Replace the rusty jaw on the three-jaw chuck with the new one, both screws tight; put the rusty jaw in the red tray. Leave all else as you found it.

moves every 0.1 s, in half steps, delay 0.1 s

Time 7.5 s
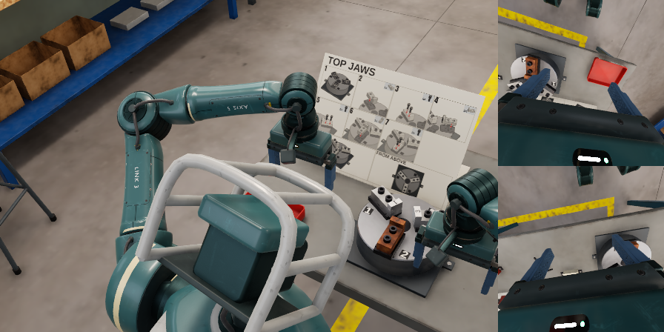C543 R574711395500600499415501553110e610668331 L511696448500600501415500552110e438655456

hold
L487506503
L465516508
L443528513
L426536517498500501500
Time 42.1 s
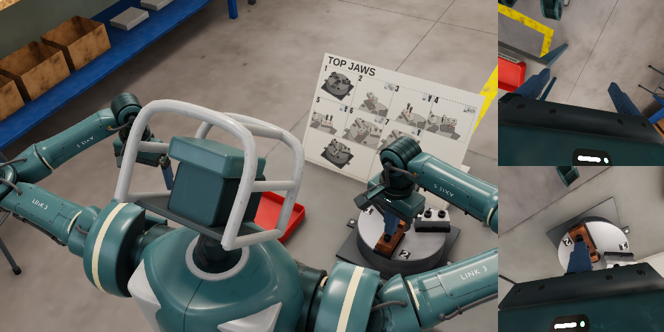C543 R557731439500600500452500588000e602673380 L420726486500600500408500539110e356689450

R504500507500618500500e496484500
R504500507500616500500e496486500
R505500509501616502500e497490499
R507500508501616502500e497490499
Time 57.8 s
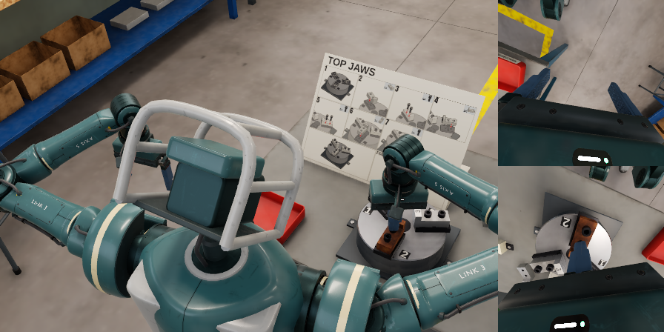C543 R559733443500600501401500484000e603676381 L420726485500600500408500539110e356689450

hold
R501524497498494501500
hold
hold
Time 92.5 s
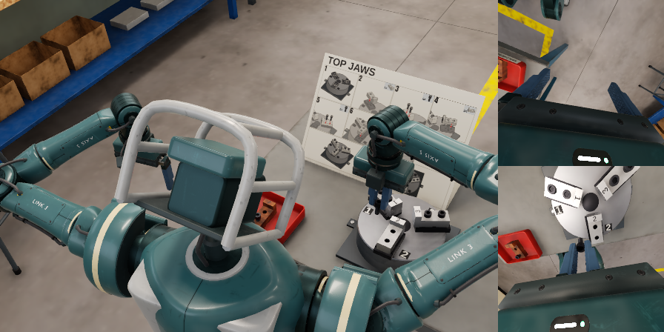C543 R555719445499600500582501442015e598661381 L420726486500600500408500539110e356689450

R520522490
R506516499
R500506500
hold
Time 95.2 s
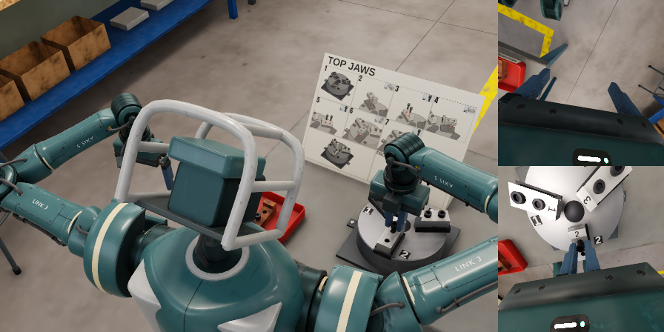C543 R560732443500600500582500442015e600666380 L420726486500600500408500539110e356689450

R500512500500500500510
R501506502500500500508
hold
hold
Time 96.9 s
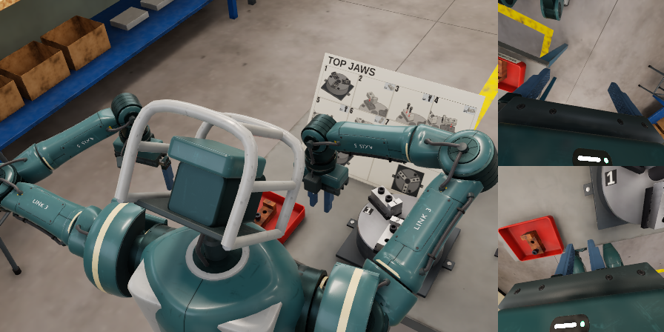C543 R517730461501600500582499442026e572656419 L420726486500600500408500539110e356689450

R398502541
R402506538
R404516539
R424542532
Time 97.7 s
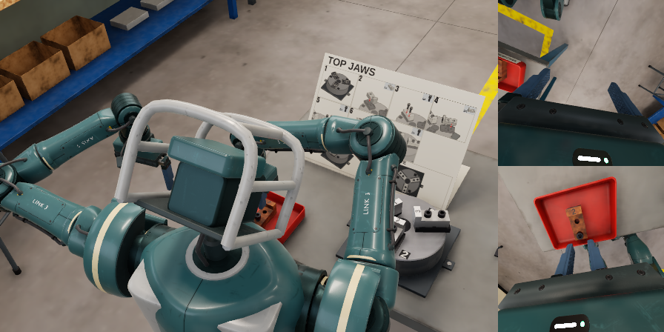C543 R485743474501600500582499442026e545665437 L420726486500600500408500539110e356689450

hold
hold
hold
hold
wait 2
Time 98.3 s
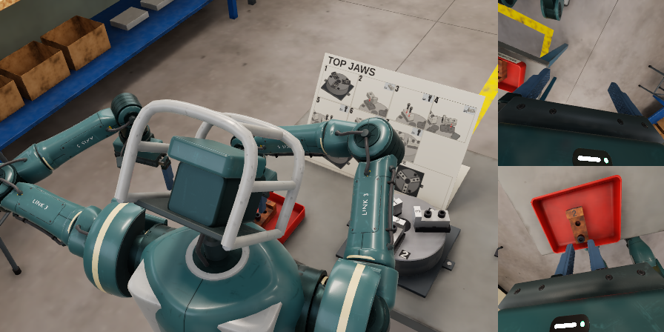C543 R485745474501600500582500442026e545666437 L420726486500600500408500539110e356689450

hold
R502514499
R502530499498498501500
R500532500
R500526500e495506503
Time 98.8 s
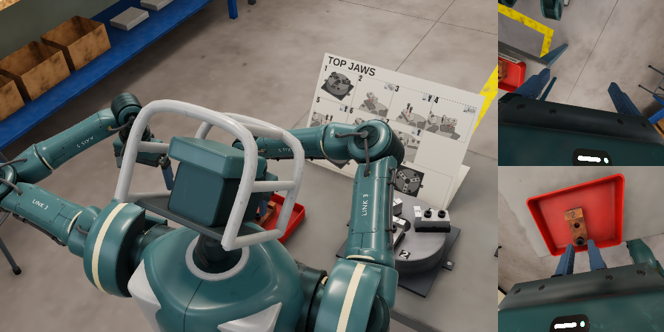C543 R485749474500600500582500443026e545668438 L420726486500600500408500539110e356689450

R500522500
R500520500
R500512500
hold
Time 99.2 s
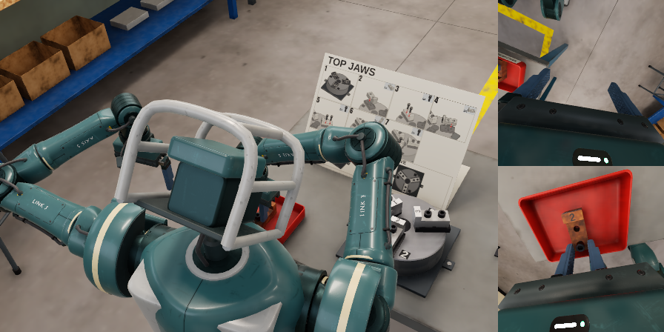C543 R485753474500600499582500443026e544669438 L420726486500600500408500539110e356689450

hold
R500500500500500500474
hold
hold
hold
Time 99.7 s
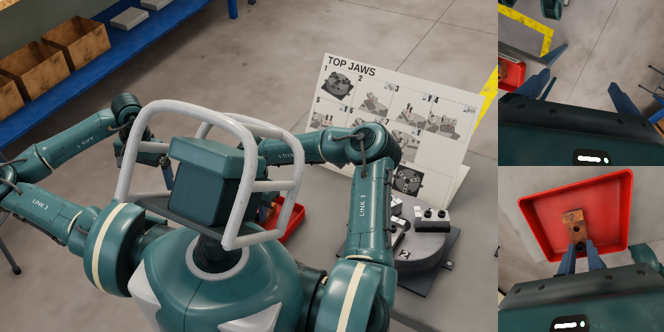C543 R485753474500600500582500443016e544669438 L420726486500600500408500539110e356689450

hold
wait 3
R500472500
R502442499501500502500
R515418491
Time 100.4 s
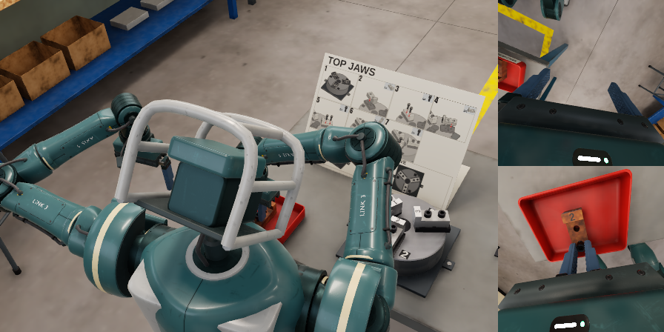C543 R485749474500600500582500443015e545666437 L420726486500600500408500539110e356689450

R532408483
R544408476
R557416470
R570436465
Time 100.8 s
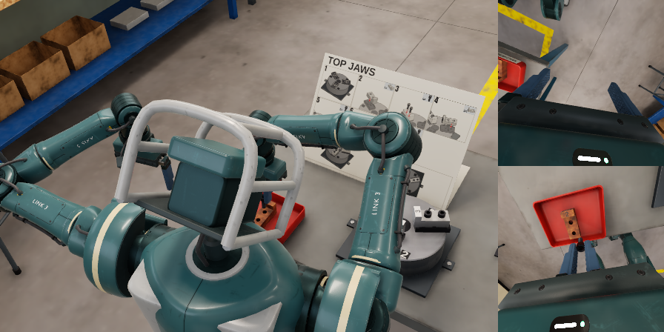C543 R493730470499600501582501443015e556656428 L420726486500600500408500539110e356689450

R582456457
R589474453
R597486451499502498500
R598494450
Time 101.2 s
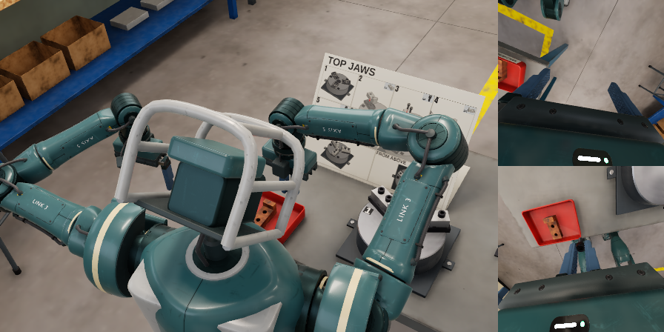C543 R511721460499600501582501443015e573653415 L420726486500600500408500539110e356689450

R597494451e574504422
R597494451e567508417
R595494449
R596496449
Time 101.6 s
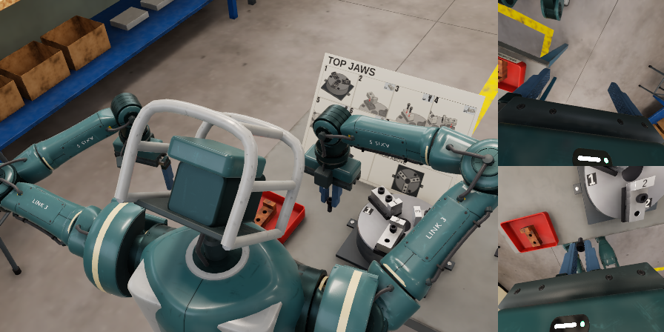C543 R532719449499600501582501443015e589655396 L420726486500600500408500539110e356689450

R595496452
R587498454
R572504461
R547516476
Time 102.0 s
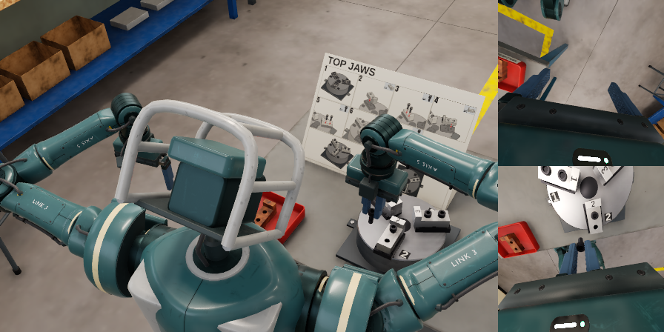C543 R551718439499600501582501443015e599663378 L420726486500600500408500539110e356689450

R521524492
R504518500
R500506500
hold
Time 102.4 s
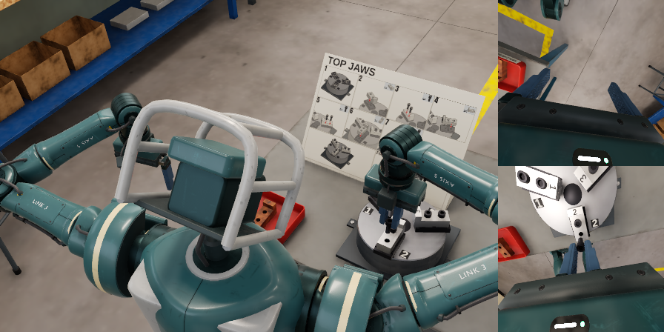C543 R555722437499600500582500443015e600666376 L420726486500600500408500539110e356689450

hold
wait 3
R500502500e497494499
R500508500
R500510500
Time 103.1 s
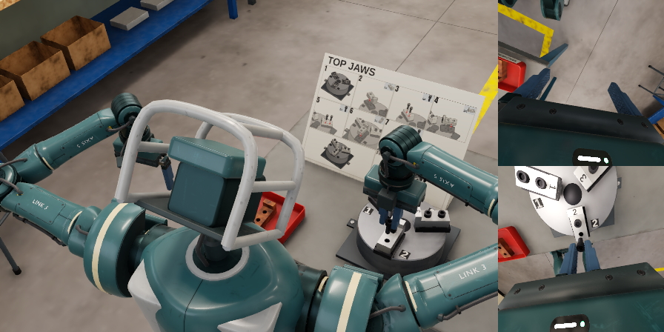C543 R555722436499600500582501443015e600665376 L420726486500600500408500539110e356689450

R502512499
R502512499
R500512500501500497500
R500510500
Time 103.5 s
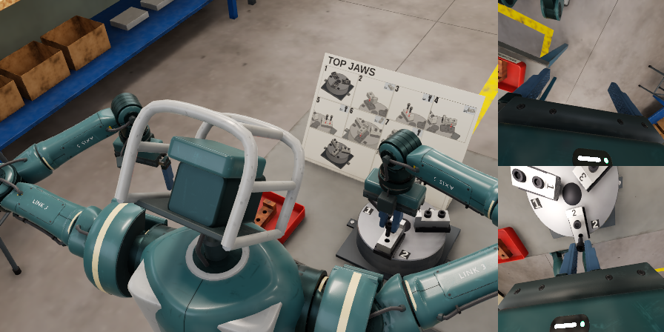C543 R556725436500600500582500443015e600666377 L420726486500600500408500539110e356689450

R500510500
R501512502
R500512500
R500510500
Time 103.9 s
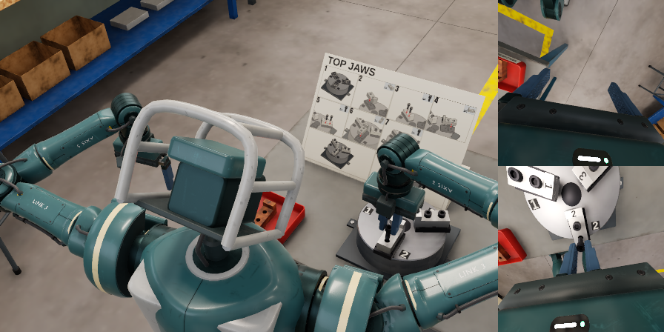C543 R555728437500600500582500443015e601667377 L420726486500600500408500539110e356689450

R502510499
R502512499
R500512500
R500510500
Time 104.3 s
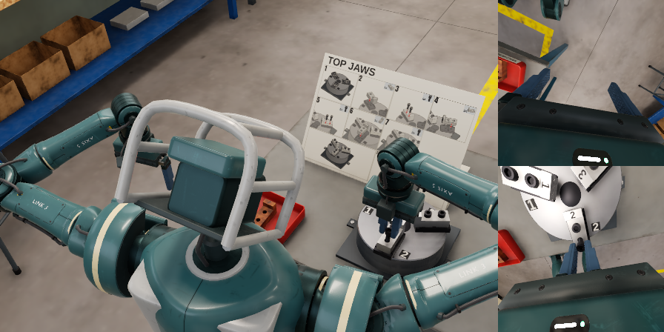C543 R556730436500600500582500443015e601668377 L420726486500600500408500539110e356689450

R500510500
R500512500
R500512500
R500510500
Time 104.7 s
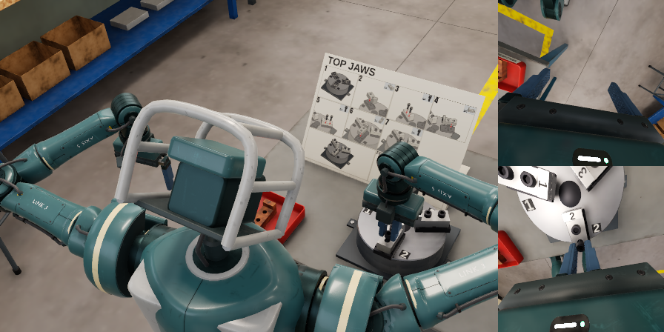C543 R556733436500600500582500443015e601669378 L420726486500600500408500539110e356689450

R500510500500500500510
R500506500500500500508
hold
R500500500
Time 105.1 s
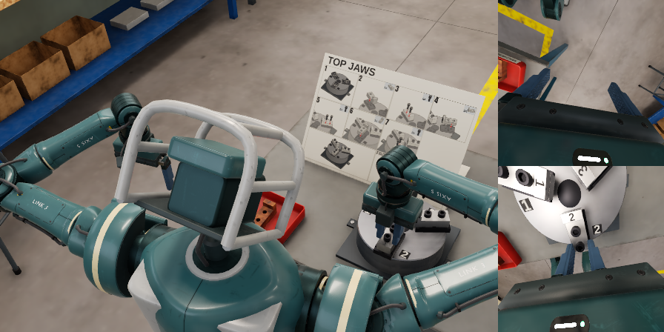C543 R556734436501600500582500443023e601669378 L420726486500600500408500539110e356689450

hold
hold
R500488500
R500478500500492500477
R500482500500452500500e500494496
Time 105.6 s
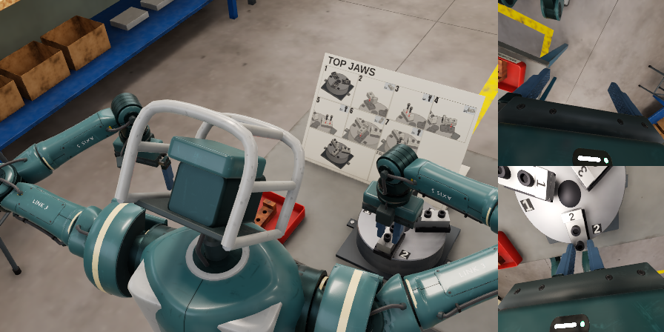C543 R556732436500600500583500445018e601669378 L420726486500600500408500539110e356689450

R500494500500408500500e502502499
R500502500500388500500
R500502500500384500500
R500500500500382500500e503510501
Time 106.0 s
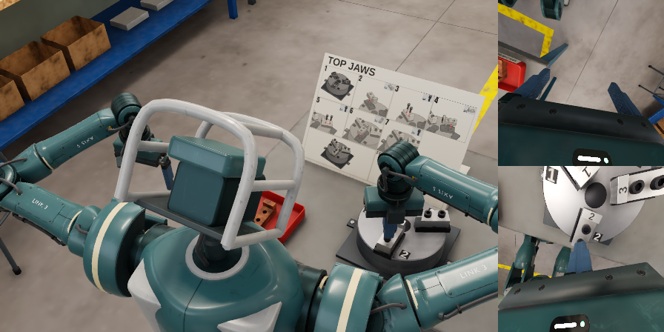C543 R556731436500600500598500520000e602671378 L420726486500600500408500539110e356689450

R500500500500386500500
R500502500502386499500
R500502500502384499500e501508502
R500500500499384498500
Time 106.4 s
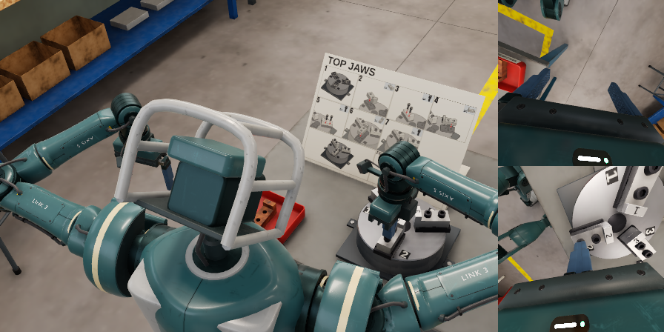C543 R556732436499600501547500588000e603673378 L420726486500600500408500539110e356689450

R498500501499384498500
R500502500500384500500e501508502
R500502500500384500500
R500500500500384500500
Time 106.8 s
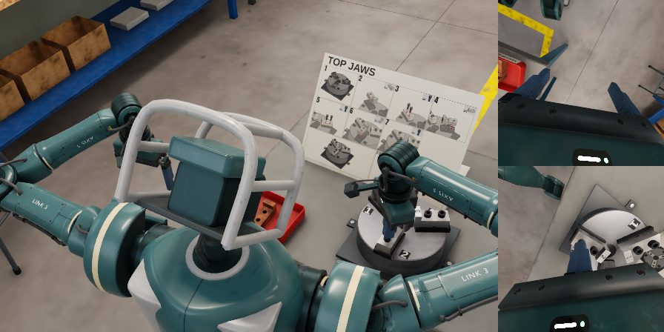C543 R555732436500600500462500592000e603675378 L420726486500600500408500539110e356689450

R500500500500384500500e501506502
R500502500500386500500
R499502498500384500500
R500502500502382499500e501508502
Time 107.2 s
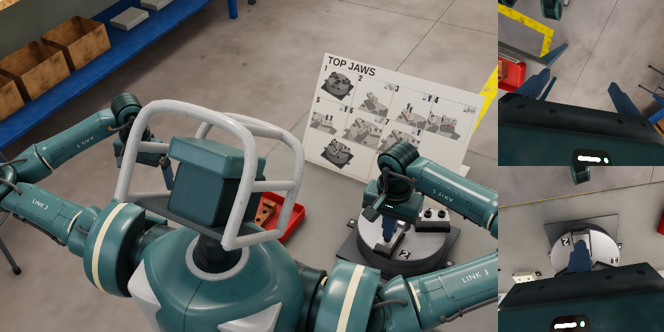C543 R555732436499600499404500528000e603677379 L420726486500600500408500539110e356689450

R500502500502396499500
R500512500499448498500
R500522500499512498500
R500522500500564500500
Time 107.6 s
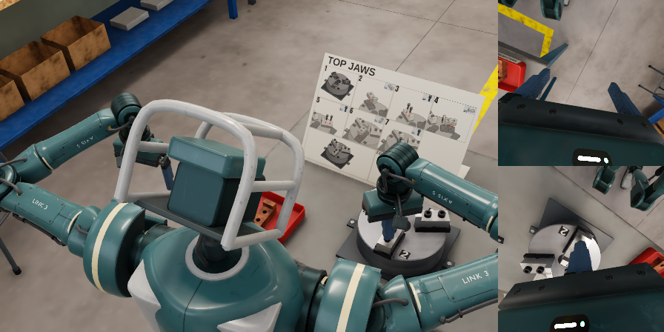C543 R555732436501600500401501489000e604678379 L420726485500600500408500539110e356689450

R500522500499596503500e499498498
R500522500498610504500e499494498
R502522499498614501500e500500500
R502522499498614501500
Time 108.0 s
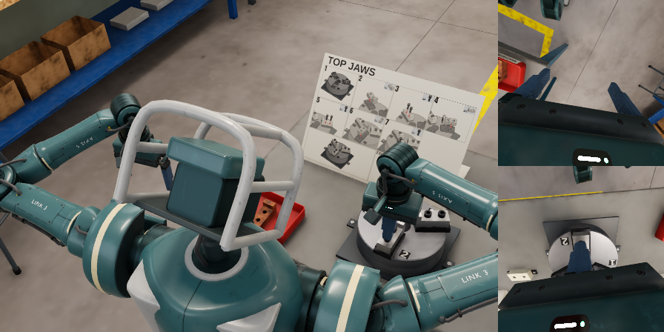C543 R555732436500600500422500562000e603676379 L420726485500600500408500539110e356689450

R502522499498612501500e500500500
R502522499498614501500e500498500
R502522499498614501500e500498500
R502522499499612503500e499498498
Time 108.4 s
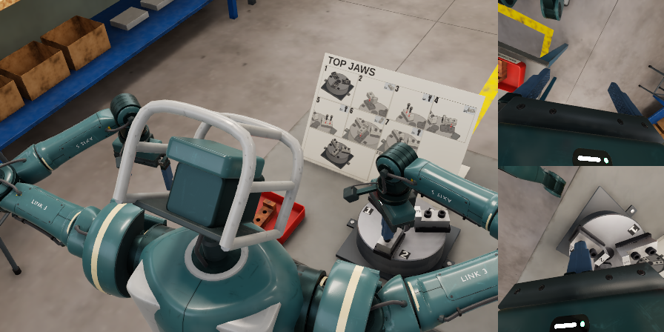C543 R555732437500600501495499600000e603674379 L420726485500600500408500539110e356689450

R503522498499612503500e497498499
R503522498498614501500
R503522498498614501500
R503522498498614501500
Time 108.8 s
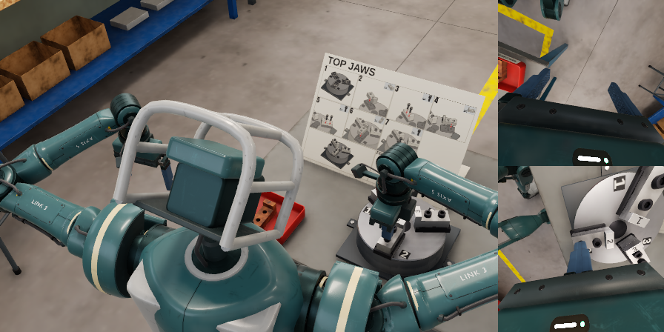C543 R555733437500600501571499570000e603673378 L420726486500600500408500539110e356689450

R502522496498614504500e499496498
R502522496499614503500e497492499
R502522496498614501500e498496501
R502522496497614502500e499498503
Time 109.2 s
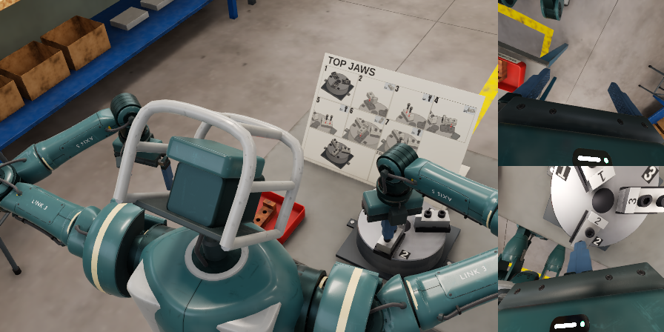C543 R555733437500600502600500493000e602671378 L420726486500600500408500539110e356689450

R502522496497614502500e499496503
R501522497498612501500e498496504
R501522497498614501500e498496504
R501522497498612501500e499496503
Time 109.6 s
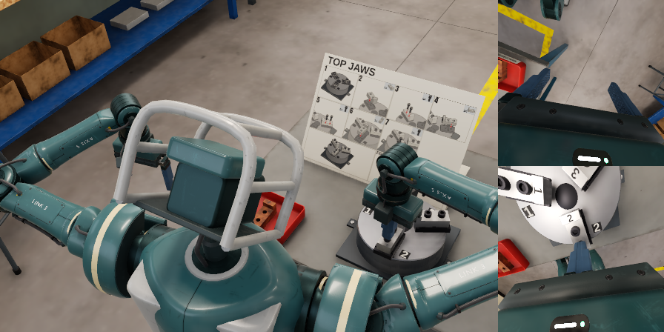C543 R556733437501600501560501420000e601669378 L420726485500600500408500539110e356689450

R501522497498612501500e498496504
R501522497498612501500e498496504
R499522498498604501500e498494504
R499522498498568501500
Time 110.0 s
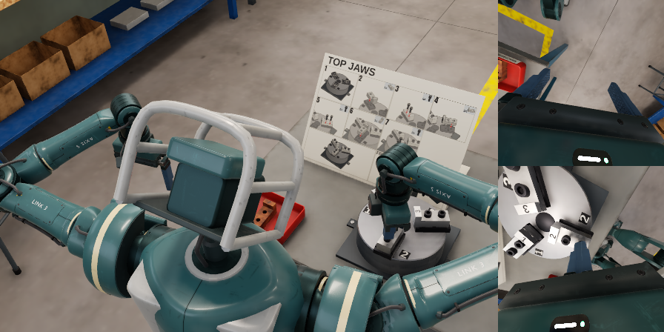C543 R556733437501600501482501402000e601667378 L420726485500600500408500539110e356689450

R499522498498524501500
hold
hold
R499506498
R499492498498494501500
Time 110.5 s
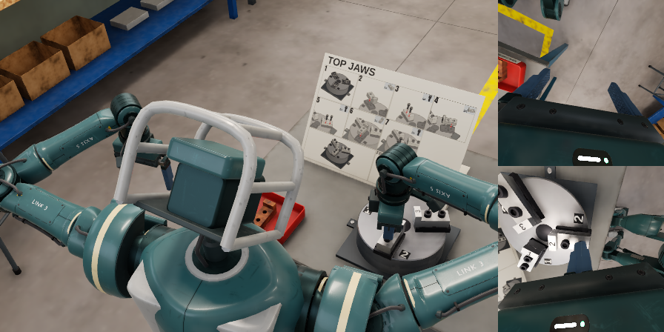C543 R556733437501600500472501404000e600666378 L420726485500600500408500539110e356690450

R499490498500454500500
R500494500500410500500
R500500500500390500500e503508501
R500502500500386500500
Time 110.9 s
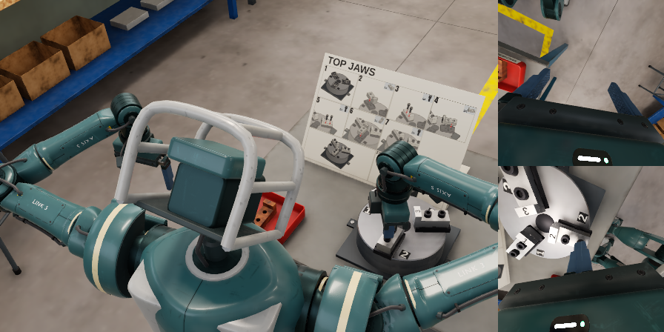C543 R556731436500600500518500402000e601668378 L420726486500600500408500539110e356689450

R500500500500384500500
R500502500500386500500e503508501
R500502500502388499500
R500500500502388499500
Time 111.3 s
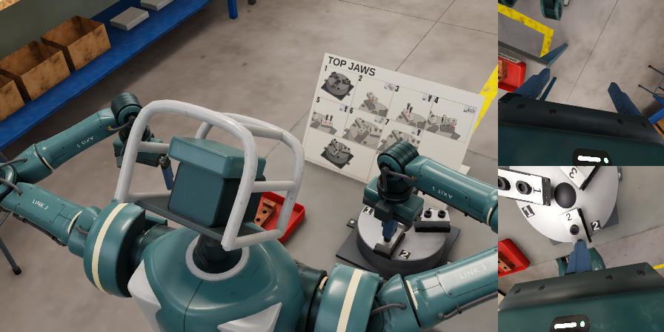C543 R555732436500600500587500450000e602670378 L420726486500600500408500539110e356689450

R500502500500386500500
R500502500499386498500e502508503
R500502500500386500500
R500500500500386500500
